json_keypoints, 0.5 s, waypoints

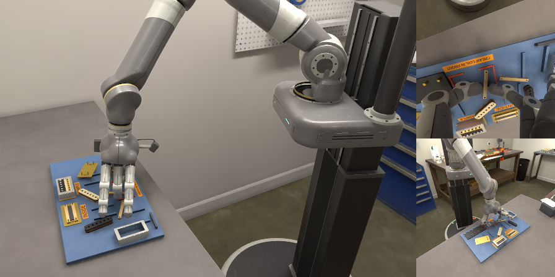R 631 120 904, 9 14 -99, -2 99 13, 10, tips 0 -18 158, 30 124 157, 0 15 160, -30 124 157. Base. Camera 514 965 1566, -13 -85 -51, -99 12 4
{"arm": {"points": [620.2, 103.3, 1022.2, 631.2, 104.7, 901.8, 630.5, 134.7, 905.9], "thumb": [0.0, -18.2, 157.9], "index": [30.3, 124.1, 157.2], "middle": [0.0, 15.4, 159.9], "ring": [-30.3, 124.1, 157.2]}, "base": [0.0, 0.0, 0.000]}

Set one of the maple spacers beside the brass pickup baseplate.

{"arm": {"points": [620.2, 103.4, 1019.1, 631.2, 109.8, 899.3, 630.7, 129.7, 902.0], "thumb": [0.0, -12.2, 157.9], "index": [30.3, 124.4, 156.9], "middle": [0.0, 10.4, 159.9], "ring": [-30.3, 124.4, 156.8]}, "base": [0.1, 0.0, 0.000]}
